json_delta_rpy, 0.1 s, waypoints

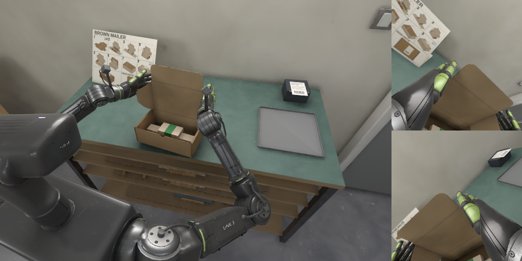R 591 -84 1026, 40 88 -25, 88 -45 -17, 29, tips 55 104 74, 27 143 97, 4 153 102, -17 144 97, -39 121 88. L 589 88 1032, 40 -89 -23, -88 -44 17, 29, tips 56 -104 74, 27 -143 97, 4 -153 102, -18 -145 97, -40 -123 85. Base. Camera -39 -347 1564, 63 25 -73, 35 -94 -2

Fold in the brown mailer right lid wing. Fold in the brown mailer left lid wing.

{"right": {"position": {"x": 11.6, "y": 42.9, "z": 0.0}, "rotation": {"roll": 0.6, "pitch": -0.2, "yaw": -14.7}, "grip": 0.31, "thumb": {"thumb_x": 0.0, "thumb_y": 0.0, "thumb_z": -0.1}, "index": {"index_x": 0.0, "index_y": 0.1, "index_z": -0.1}, "middle": {"middle_x": -0.5, "middle_y": -0.3, "middle_z": 0.7}, "little": {"little_x": -0.4, "little_y": 2.0, "little_z": -3.6}}, "left": {"position": {"x": 11.9, "y": -42.6, "z": 0.0}, "rotation": {"roll": -1.1, "pitch": 0.5, "yaw": 14.7}, "grip": 0.31, "thumb": {"thumb_x": 0.0, "thumb_y": 0.0, "thumb_z": 0.3}, "index": {"index_x": 0.1, "index_y": 0.0, "index_z": 0.0}, "middle": {"middle_x": 0.0, "middle_y": -0.1, "middle_z": -0.1}, "ring": {"ring_x": -0.6, "ring_y": 0.1, "ring_z": -0.3}, "little": {"little_x": 0.1, "little_y": 0.1, "little_z": 0.1}}, "base": {"forward": 0.2, "left": -0.3, "turn_left": 0.0}}
